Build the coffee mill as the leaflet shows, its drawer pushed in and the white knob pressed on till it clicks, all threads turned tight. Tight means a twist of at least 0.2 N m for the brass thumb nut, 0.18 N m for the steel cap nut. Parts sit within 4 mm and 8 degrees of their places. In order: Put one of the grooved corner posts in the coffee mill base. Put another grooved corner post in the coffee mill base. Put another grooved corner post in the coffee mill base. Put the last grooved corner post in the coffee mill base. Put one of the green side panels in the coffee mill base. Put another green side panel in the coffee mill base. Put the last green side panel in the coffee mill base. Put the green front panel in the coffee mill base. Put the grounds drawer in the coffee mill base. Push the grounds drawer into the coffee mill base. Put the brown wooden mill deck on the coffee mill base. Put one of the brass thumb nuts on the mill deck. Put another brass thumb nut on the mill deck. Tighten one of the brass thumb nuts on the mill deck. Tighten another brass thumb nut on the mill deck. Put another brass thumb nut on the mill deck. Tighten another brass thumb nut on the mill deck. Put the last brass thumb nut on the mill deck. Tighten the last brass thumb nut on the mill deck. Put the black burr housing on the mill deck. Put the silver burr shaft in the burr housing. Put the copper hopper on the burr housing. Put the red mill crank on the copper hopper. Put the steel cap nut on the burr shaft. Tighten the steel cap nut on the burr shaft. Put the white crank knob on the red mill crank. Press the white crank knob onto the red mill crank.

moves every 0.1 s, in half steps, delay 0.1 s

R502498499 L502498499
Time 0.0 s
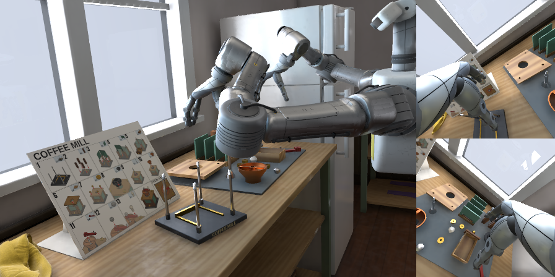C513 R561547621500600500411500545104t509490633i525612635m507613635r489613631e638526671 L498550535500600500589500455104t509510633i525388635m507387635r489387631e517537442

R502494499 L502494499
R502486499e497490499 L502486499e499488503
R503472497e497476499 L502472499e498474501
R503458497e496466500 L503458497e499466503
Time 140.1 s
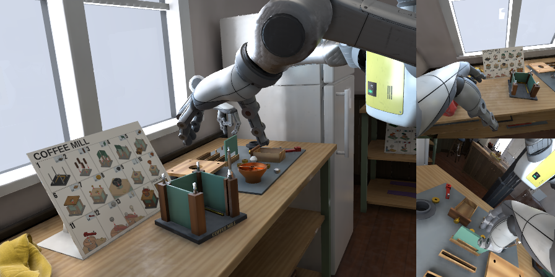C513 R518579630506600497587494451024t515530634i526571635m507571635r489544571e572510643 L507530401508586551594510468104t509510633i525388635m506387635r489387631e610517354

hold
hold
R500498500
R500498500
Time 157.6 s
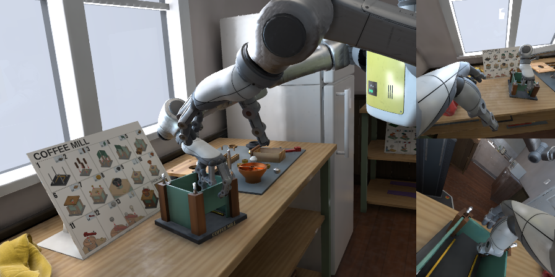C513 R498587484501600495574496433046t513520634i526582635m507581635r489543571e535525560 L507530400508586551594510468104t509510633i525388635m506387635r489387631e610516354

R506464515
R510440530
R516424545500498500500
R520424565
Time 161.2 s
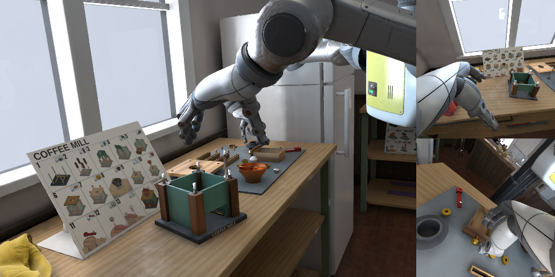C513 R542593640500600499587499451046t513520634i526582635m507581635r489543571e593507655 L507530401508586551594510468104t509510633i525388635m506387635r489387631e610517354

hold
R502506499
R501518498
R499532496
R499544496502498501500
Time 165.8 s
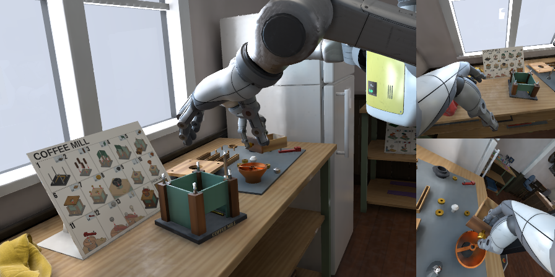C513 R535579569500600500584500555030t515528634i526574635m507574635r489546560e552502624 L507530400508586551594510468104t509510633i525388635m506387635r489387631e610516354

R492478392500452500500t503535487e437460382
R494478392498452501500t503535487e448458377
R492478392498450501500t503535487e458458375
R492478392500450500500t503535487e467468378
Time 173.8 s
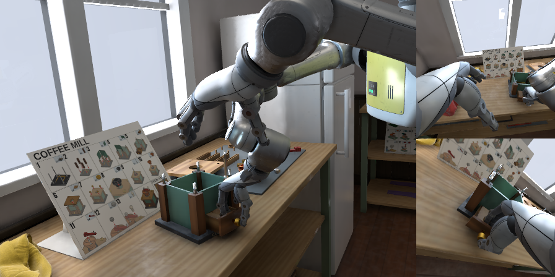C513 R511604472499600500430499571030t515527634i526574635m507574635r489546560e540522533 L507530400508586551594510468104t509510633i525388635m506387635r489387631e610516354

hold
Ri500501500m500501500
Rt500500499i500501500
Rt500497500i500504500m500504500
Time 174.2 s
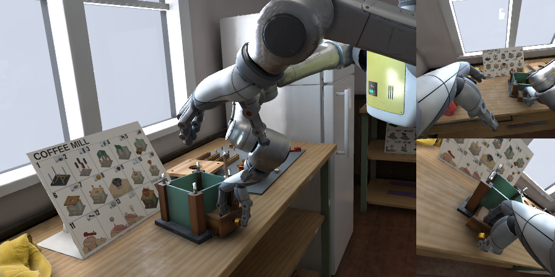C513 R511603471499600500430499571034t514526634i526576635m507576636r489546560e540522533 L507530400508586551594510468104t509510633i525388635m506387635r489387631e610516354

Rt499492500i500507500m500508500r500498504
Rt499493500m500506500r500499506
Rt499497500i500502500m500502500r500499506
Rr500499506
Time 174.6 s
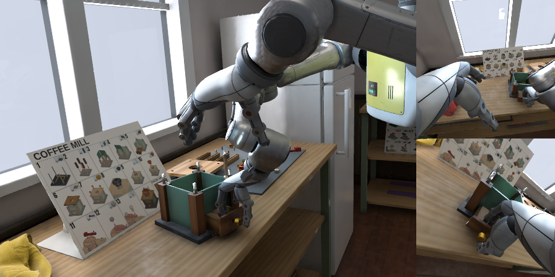C513 R511603472499600500430499571048t513519634i526583635m507583636r489545565e540522533 L507530400508586551594510468104t509510633i525388635m506387635r489387631e610516354

Rt500501500r500499505
hold
hold
R502490501
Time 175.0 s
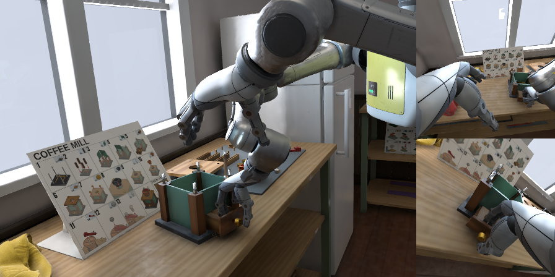C513 R511603472499600500430499571046t513519634i526582635m507582636r489544571e540522533 L507530400508586551594510468104t509510633i525388635m506387635r489387631e610516354

R502472501
R504450501
R506426498
R516430490505502503500e500450477
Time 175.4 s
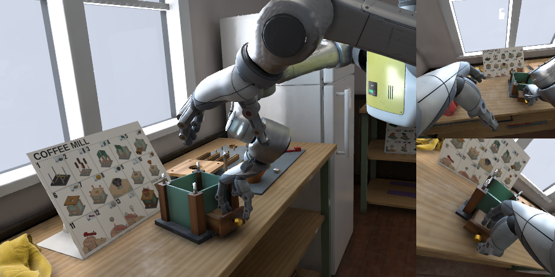C513 R512596471499600500430499571046t513519634i526582635m507582636r489544571e539519534 L507530400508586551594510468104t509510633i525388635m506387635r489387631e610516354

R539478469511502509500e522474434
R557524449514500515500e541512408
R558550447514500515500e553548411
R547554460511500511500e551560428
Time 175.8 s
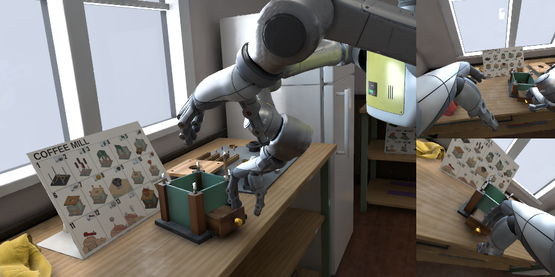C513 R520594464492599508431488571046t513519634i526582635m507582636r489544571e542514523 L507530400508586551594510468104t509510633i525388635m506387635r489387631e610516354

R526546481506500507500e536552463
R512530497e519540487
R503514503e509520494
Re505508495
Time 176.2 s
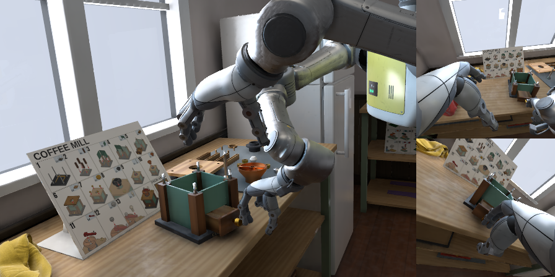C513 R524603460488598513432483571046t513519634i526582635m507582636r489544571e550524514 L507530400508586551594510468104t509510633i525388635m506387635r489387631e610516354

hold
hold
hold
R500496508
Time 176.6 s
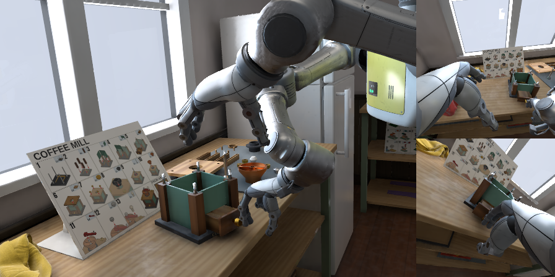C513 R524603459488598512432483571046t513519634i526582635m507582636r489544571e550525514 L507530400508586551594510468104t509510633i525388635m506387635r489387631e610516354

R497496513
R495496514
R495498512
R494498510
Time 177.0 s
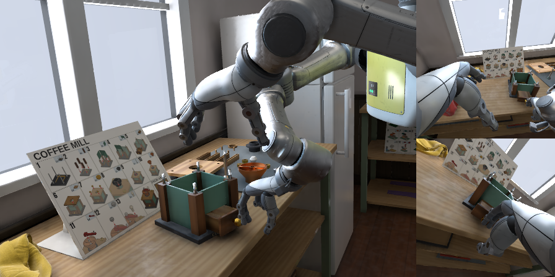C513 R523603461488598512432483571046t513519634i526582635m507582636r489544571e549525516 L507530400508586551594510468104t509510633i525388635m506387635r489387631e610516354

R494498510
R494498510
R492498510
R492498510
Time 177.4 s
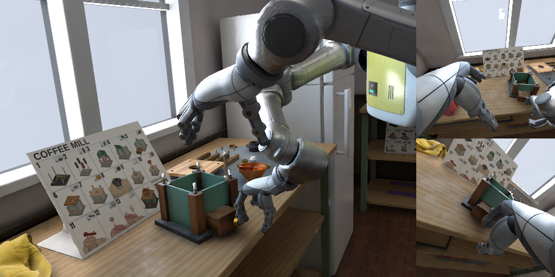C513 R521603463488598512432483571046t513519634i526582635m507582636r489544571e548524518 L507530400508586551594510468104t509510633i525388635m506387635r489387631e610516354

R495498512
R495498512
R492498510
R494496510
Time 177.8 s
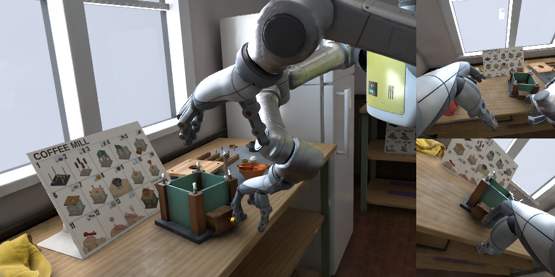C513 R520603465488598512432483571046t513519634i526582635m507582636r489544571e546524519 L507530400508586551594510468104t509510633i525388635m506387635r489387631e610516354

R494496510
R492498510
R492498510
R495498512
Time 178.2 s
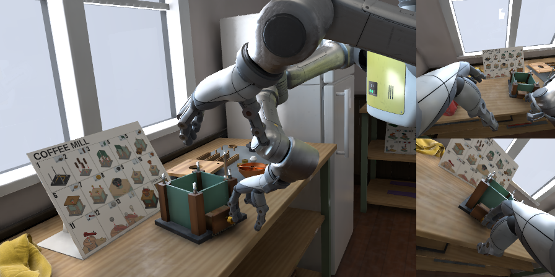C513 R518603467488598512432483571046t513519634i526581635m507582636r489544571e545523521 L507530400508586551594510468104t509510633i525388635m506387635r489387631e610516354

R495498512
R494498510
R494498510
R494498510
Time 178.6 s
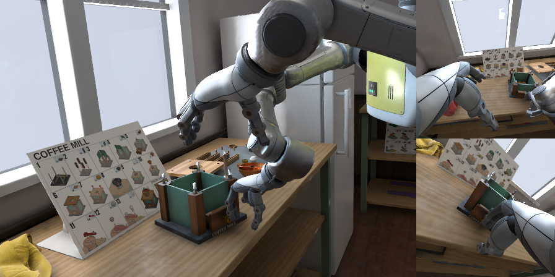C513 R516603468488598512432483571046t513519634i526581635m507582636r489544571e545523523 L507530400508586551594510468104t509510633i525388635m506387635r489387631e610516354

R494498510
R492498510
R493498512
R495498512i499500500
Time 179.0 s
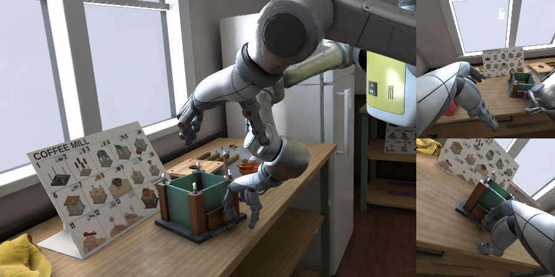C513 R514603470488598512432483571046t513519634i526581635m507582636r489544571e544523524 L507530400508586551594510468104t509510633i525388635m506387635r489387631e610516354

R496498509
hold
hold
Ri501500500
R502498499
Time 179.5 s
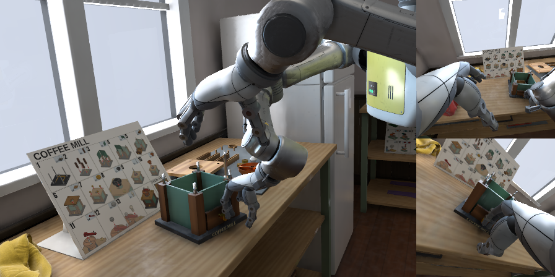C513 R513603472488598512432483571046t513519634i525581635m507582636r489544571e543522526 L507530400508586551594510468104t509510633i525388635m506387635r489387631e610516354

R504498499
hold
R499496504
hold
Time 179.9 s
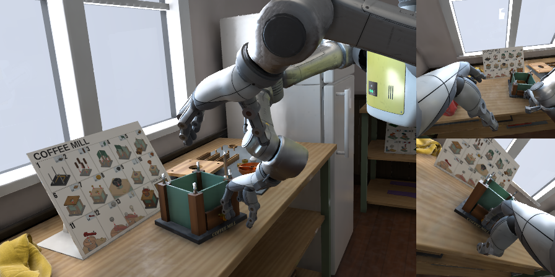C513 R513603471488598512432483571046t513519634i526581635m507582636r489544571e543522525 L507530400508586551594510468104t509510633i525388635m506387635r489387631e610516354

R499498504
hold
hold
R528498503t500499500i500501500
R557498503t499496500i500505500m500504500e503512497
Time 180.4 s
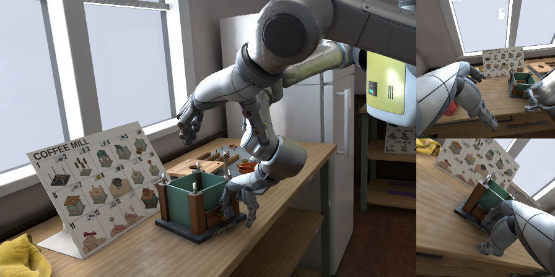C513 R513603472488598512432483571046t513519634i526581635m507582636r489544571e543522526 L507530400508586551594510468104t509510633i525388635m506387635r489387631e610516354

R584498504t499493500i500508500m500507500e505518497
R599498504e509520494
R590498503502500499500
R571498502
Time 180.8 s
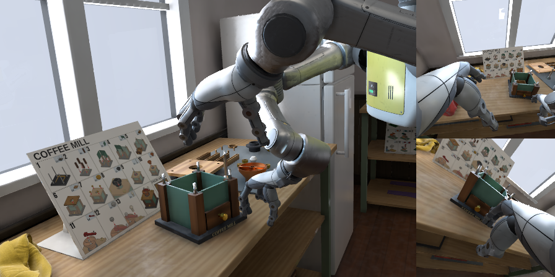C513 R529603472487598512432483571058t513514634i526588635m507588636r489544571e543525526 L507530400508586551594510468104t509510633i525388635m506387635r489387631e610516354

R540500502
hold
hold
hold
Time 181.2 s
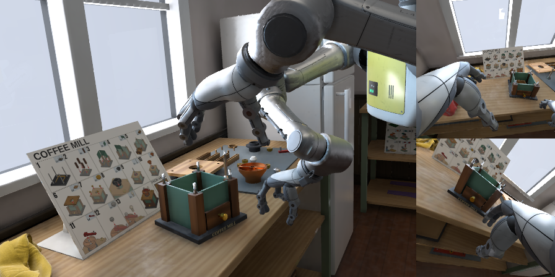C513 R538603472487598513432482571060t512513634i526589635m507589636r489544571e545526524 L507530400508586551594510468104t509510633i525388635m506387635r489387631e610516354

B500501500
B504506500
B510517500
R499500498 B517529500
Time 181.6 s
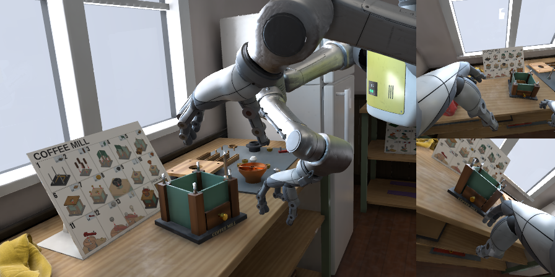C513 R538602472487598513432482571060t512513634i526589635m507589636r489544571e544527523 L507530400508586551594510468104t509510633i525388635m506387635r489387631e609516353

B523540500
B527547501
B529551501
B530551500
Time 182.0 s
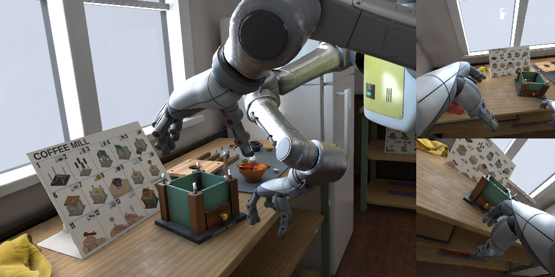C513 R528603455488598513432482571060t512513634i526589635m507589636r489544571e536527507 L498530383508586551594510468104t509510633i525388635m506387635r489387631e600516338

B528548500
B525543500
B520534500
B514523500
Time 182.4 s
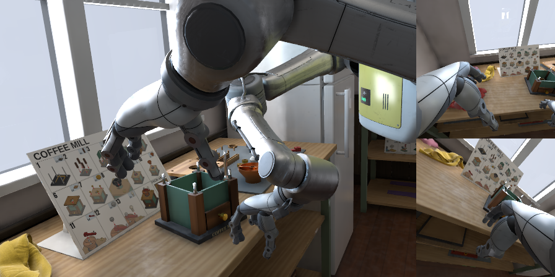C513 R516603434488598513431482571060t512513634i526589635m507589636r489544571e523526487 L486530362508586551594510468104t509510633i525388635m506387635r489387631e589516316

B506511501
L506492509498500501500
hold
hold
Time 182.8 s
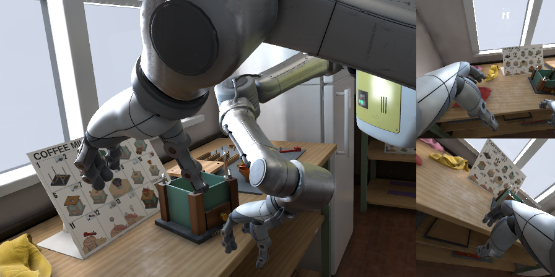C513 R513603428488598513431482571060t512513634i526589635m507589636r489544571e520526480 L483530356508586551594510468104t509510633i525388635m506387635r489387631e586516310

hold
hold
hold
hold
